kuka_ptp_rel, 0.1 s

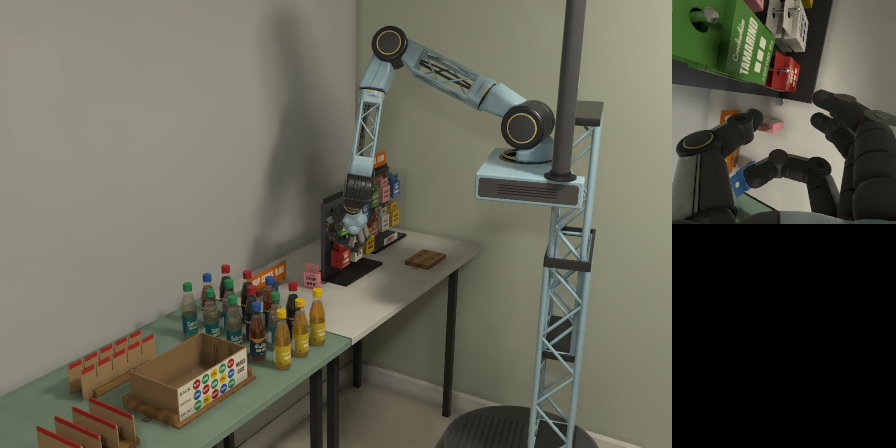R joints 10 61 28 119 71 -53 119, 651 16 978, 33 -43 -84, -91 9 -40, 60, tips 0 -38 176, 30 42 178, 0 45 178, -30 -26 119. Torso joints 783. Base. Camera -190 2467 1901, 32 -90 -31, -94 -33 0

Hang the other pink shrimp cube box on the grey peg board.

PTP_REL {A1 -0.94, A2 1.69, A3 0.33, A4 -4.42, A5 3.95, A6 -0.86, A7 -1.32}
GRIP(59.8)
